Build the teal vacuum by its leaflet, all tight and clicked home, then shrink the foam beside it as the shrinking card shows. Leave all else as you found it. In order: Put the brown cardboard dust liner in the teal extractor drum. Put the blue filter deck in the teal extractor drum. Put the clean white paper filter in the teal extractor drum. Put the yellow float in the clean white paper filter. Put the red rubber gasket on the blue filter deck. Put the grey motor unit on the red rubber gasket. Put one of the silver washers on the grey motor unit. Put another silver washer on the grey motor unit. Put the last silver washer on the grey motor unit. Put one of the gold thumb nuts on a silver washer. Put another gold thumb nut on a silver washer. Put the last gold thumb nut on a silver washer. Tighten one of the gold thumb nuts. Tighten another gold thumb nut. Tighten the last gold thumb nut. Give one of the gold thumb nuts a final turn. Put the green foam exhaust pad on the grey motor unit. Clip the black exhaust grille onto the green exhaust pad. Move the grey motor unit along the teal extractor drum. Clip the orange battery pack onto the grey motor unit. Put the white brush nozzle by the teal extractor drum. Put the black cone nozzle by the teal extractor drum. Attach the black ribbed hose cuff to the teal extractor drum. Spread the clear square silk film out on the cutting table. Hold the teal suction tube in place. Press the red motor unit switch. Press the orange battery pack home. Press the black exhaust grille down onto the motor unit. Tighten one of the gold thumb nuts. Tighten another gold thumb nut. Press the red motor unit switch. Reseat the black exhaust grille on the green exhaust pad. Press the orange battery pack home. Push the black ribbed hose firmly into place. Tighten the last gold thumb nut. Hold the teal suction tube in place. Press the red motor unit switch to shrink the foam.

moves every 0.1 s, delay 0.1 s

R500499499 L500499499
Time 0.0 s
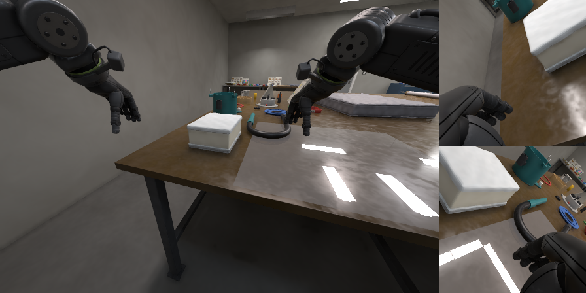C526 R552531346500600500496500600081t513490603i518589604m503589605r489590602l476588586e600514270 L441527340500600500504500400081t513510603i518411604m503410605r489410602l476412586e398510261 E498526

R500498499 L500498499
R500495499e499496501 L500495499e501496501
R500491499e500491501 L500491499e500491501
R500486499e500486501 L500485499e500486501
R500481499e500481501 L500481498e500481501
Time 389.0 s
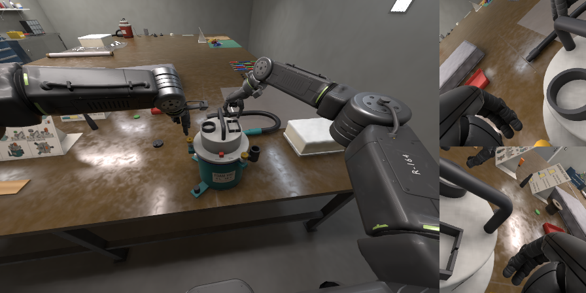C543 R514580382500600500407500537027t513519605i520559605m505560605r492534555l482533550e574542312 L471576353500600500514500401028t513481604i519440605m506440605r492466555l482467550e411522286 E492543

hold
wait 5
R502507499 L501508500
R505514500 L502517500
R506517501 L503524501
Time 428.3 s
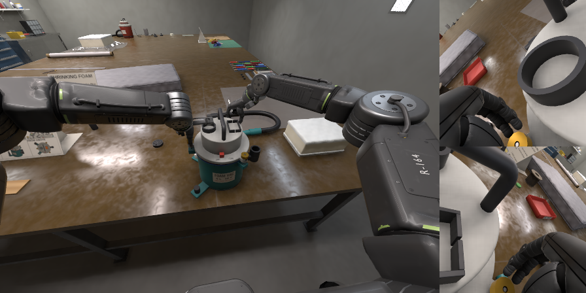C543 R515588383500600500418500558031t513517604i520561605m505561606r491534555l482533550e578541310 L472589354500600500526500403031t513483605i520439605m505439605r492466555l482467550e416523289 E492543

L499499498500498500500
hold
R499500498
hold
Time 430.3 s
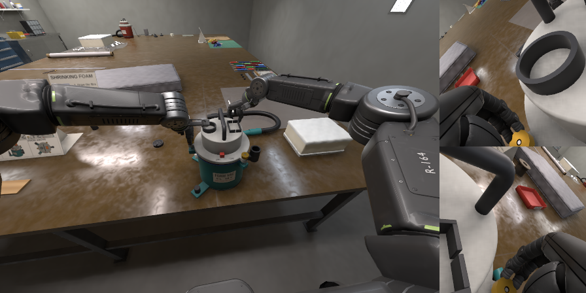C543 R516589383500600500433500574016t510525604i521554605m505553605r492534550l482534545e580537310 L472589354500600500505500400017t516475604i520445605m505448605r492466550l482466545e412525288 E492543

R500498499500537500500t508524491e481473498 L502499499501537499500t497473489
R500498499501537500500t507525490r500501499e480481501 L502499499501537499500t495474489m501508496
R500498499501531500500 L502499499501531499500t493475490i499515495r500499499
R500498499501519500500 Lt492476490
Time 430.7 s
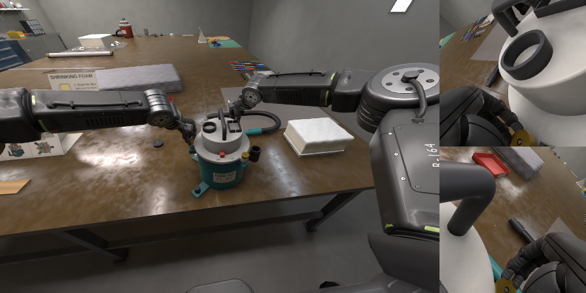C543 R516589383500600499470501595017t511524604i520554605m505553605r492535548l482535543e576528308 L472589354500600500462500407015t520475604i519444605m503450604r492465548l482465543e405529285 E492543

Rt508527489i498488496m499489495r500501499 L503499498500509499500t491475490
L504498498
L504498498500502500500t489475490r499499500
hold
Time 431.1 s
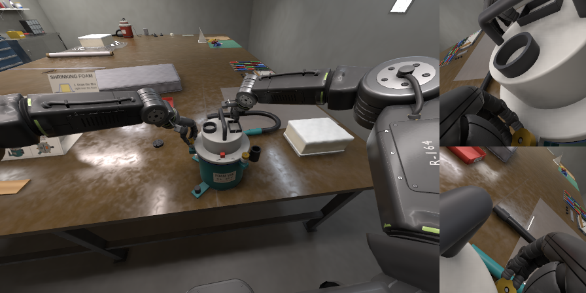C543 R516589383500600500486500599017t511525604i520554605m505553605r492536547l482535543e574527308 L471589354500600500448500415015t519475604i520444605m504450604r492465547l482465543e404532285 E492543

Rt506521492i499491497m500492496 Lt495481494i499512497m501505498r500499500
Rt502507498i500497499m500497499 Lt498493498i500504499m500502499r501500500
Rt500499500i500501500m500501500 L503499498t502500500i500499500m500499500
Rt500499500m500501500 Lt501501500i499498500r500501500
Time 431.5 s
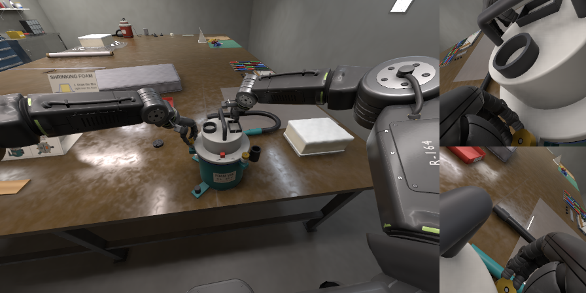C543 R516589383500600500486500599017t511524604i520554605m505553605r492536547l482535543e574527308 L472589354500600500447500415017t518476605i520444606m504450605r492464547l482465543e404531285 E492543

Rt500499500i500502500m500502500 Lt501501500i499497500m500498500
Rt500499500i500503500m500503500 Lt500501499i500497500m500497500
Rt501495500i500506500m500506500r500499501l500500501 Lt499505499i500495500m500492500r500500501l500500501
Rt502494500i500504500l500499503 Lt496506499i500497500m501491500r500500503l501502502
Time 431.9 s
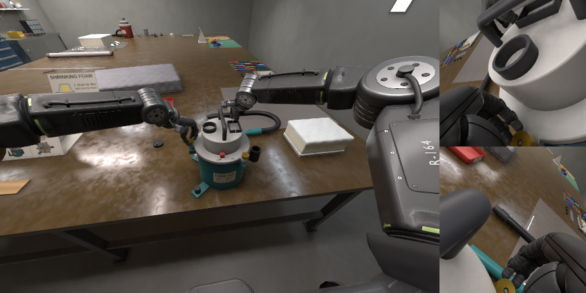C543 R516589383500600500486500599022t510521604i520557605m505556605r492536547l482535543e573527308 L472589354500600500447500415022t519479605i520441606m504447605r492465547l482465543e404532285 E492543

Rt502496500r500498505 Lt495504500i500499500r500501503l500501504
Rt501499500r500499504l501499505 Lm501497501r500501506l500501503
Lt497499501
Rt500501500r500500502l501499503 Lt498499500l500500501
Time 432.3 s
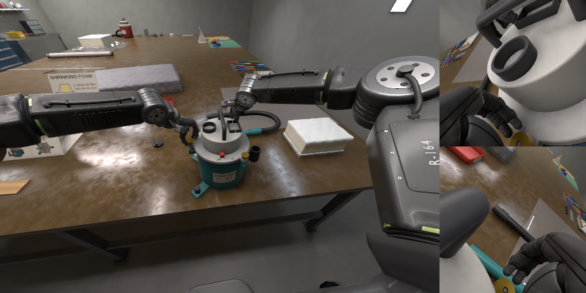C543 R516589383500600500486500599032t512517604i520561605m505561605r492534551l482534546e573527309 L472589354500600500447500415033t515483604i520438606m504439605r492466551l482467546e403532285 E492543

R500499499500498500500 L500499498500497500500r500500502l500500501
R500500499500484500500r500500502l500500501 L500499498500484500500l500500501
R500500499500468500500l500500501 L500499498500468500500m501500500l500500501
R501499499500457500500r500500502 L501499499500457500500l501500503e523480507
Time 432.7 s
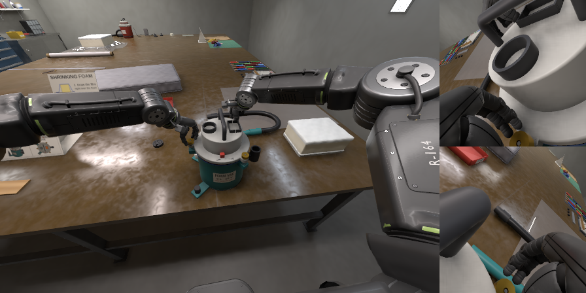C543 R516589383500600500481500598031t512517604i520561605m505561605r492534553l482533549e574527309 L472589354500600500451500413031t513482604i520439606m505439606r492466555l482467548e404531285 E492543

R502499499501453501500 L502499499500453500500
R502499499501451501500 L501499500501451501500
R501499499501454501500r500500501 L500499499501453501500
R499499499500467501500 L500499499501467501500e527493510
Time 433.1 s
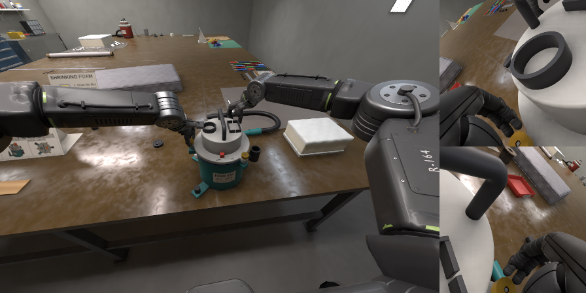C543 R515589383501600500434501575031t512517604i520561605m505561605r492534555l482533550e579537309 L472589354501600499502499400031t513482604i520439606m506439606r492466555l483467550e411525288 E492543

R499499499500482501500
R499499498
L499499498500498500500
hold
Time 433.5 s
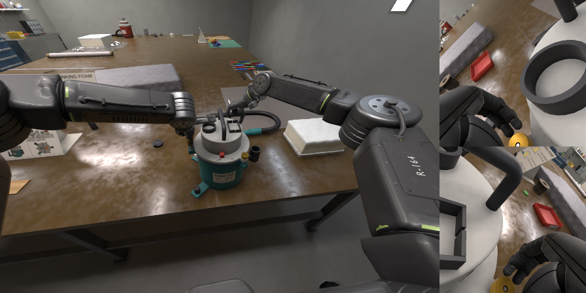C543 R516589383500600500415500553031t512517604i520561605m505561605r492534556l482533550e578543311 L472589353500600500530500405031t513482604i520439606m506439606r492466555l483467550e418523289 E492543

hold
Rt500505500i500495500m501495500 Lt500495500i500506500m500506500
Rt500510500i500490500m501490500 Lt500490500
Rt501510498i499496499m500496499r500500499l500500499 Li500506500m500506500
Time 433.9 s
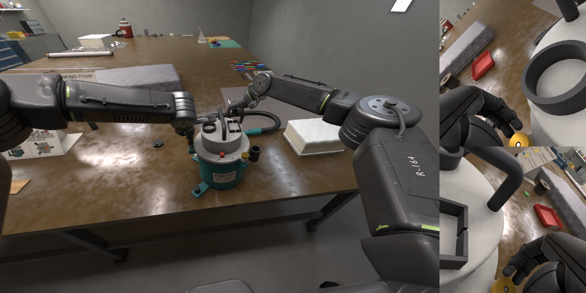C543 R516589383500600500415500553023t512522604i520557605m506556605r492534556l482533550e579543311 L472589354500600500531500405024t513479604i520443606m506443606r492466555l483467550e418523290 E492543

Rt501500500i499500500m500499500r499500500l501500500 Lt500501500i500506500m500506500
Rt501509497i499494498m499495498r500500499l500500499 Lt501493498i500504499m499504498l500500499
Rt503523491i498485496m499487495r500500498l500500498 Lt502477492i498511496m499511495r500500498l500500498
Rt505536482i497479492m499481491l500500498 Lt504464483i497516493m499516491
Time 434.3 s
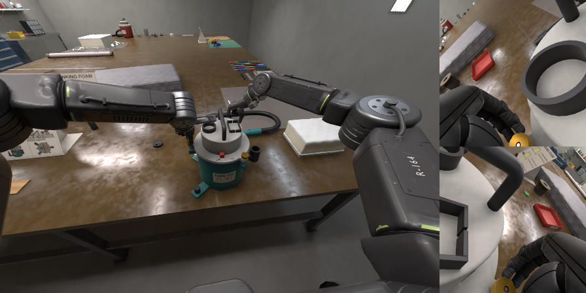C543 R516589383500600500415500553019t513524604i520556605m505554605r492534555l482533550e579543311 L472589354500600500531500405019t513478605i520447606m505446605r492466555l483467550e418523290 E492543

Rt505536481i497480492r500500498l501500498 Lt505463481i497516493m499517492r500500497l500500498
Ri498479492r500500498l501501498 Lt505462480i498518493m499518491l500500498
Rr500500498 Lt504463481r499500498
R499499498500507500500t505534482r500500498l500500498 L498499499500506500500t504465482i498517493r499500498l500500498
